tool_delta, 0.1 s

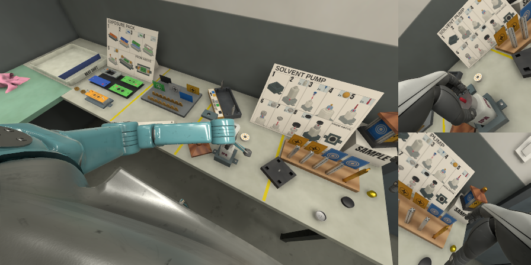R 603 475 187, 0 100 0, 63 0 78, 96, tips 15 -12 123, 21 106 124, 4 106 125. L 122 554 351, -1 100 0, -43 0 -90, 30, tips 16 -24 124, 24 -69 125, 6 -69 125. Base. Camera 678, 0 81 59, 100 0 0

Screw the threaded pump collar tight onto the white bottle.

R500500500 L500500500500500555485t501478494i499510497m499513496
